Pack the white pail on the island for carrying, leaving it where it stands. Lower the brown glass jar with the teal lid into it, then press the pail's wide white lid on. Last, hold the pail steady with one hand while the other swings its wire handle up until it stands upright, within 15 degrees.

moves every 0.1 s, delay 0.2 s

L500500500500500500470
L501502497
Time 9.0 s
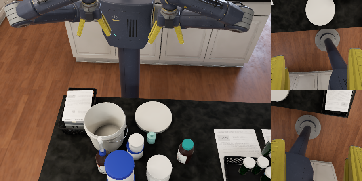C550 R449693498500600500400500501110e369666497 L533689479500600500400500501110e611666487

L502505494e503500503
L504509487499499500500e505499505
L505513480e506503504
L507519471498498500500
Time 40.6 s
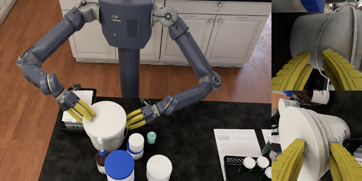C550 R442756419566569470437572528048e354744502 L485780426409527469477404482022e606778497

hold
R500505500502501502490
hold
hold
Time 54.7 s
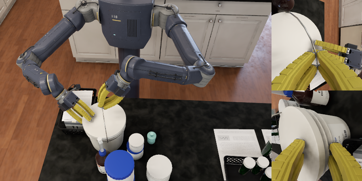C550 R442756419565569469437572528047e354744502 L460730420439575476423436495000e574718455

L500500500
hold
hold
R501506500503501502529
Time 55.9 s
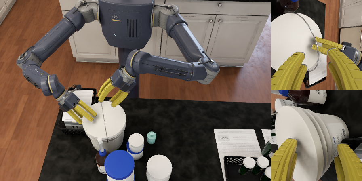C550 R442757419564571471435570530076e355743501 L467723422439576476424436491051e579714457

L518476507500500500540
L512486504
R498498501 L505495502
R495495502
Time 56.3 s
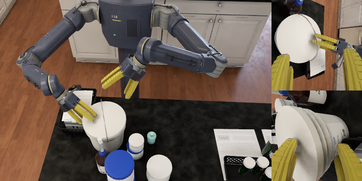C550 R442757419564571471435570530076e355743501 L477711426439575475424436491104e587706460

R491489504 L500500500
R487484506500500500534
R482477508
R478470510
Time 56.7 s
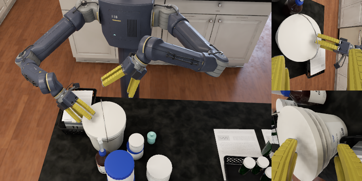C550 R440754420564571471435570530076e353742502 L477710426439576476424436491110e588706460

R475465511
R475463512
R479469510
R485477507
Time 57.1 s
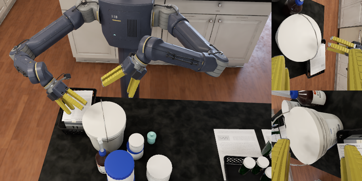C550 R429739425564571471435570530110e345732507 L477710426439576476424436491110e588706460

R492488503
R497496501
hold
hold
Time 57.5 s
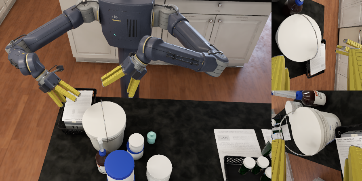C550 R425733427564571471435570530110e343728508 L477710426439576476424436491110e588706460

hold
hold
hold
hold
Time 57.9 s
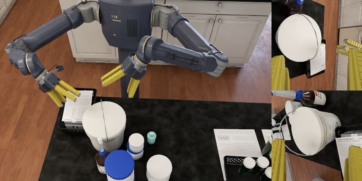C550 R425733427564571471435570530110e343728508 L477710426439576476424436491110e587706460

hold
hold
hold
hold
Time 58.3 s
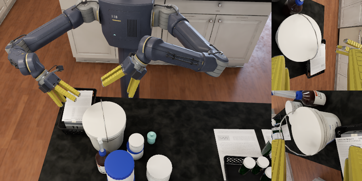C550 R425733427564571471435570530110e343728508 L477710426439576476424436491110e587706460

done
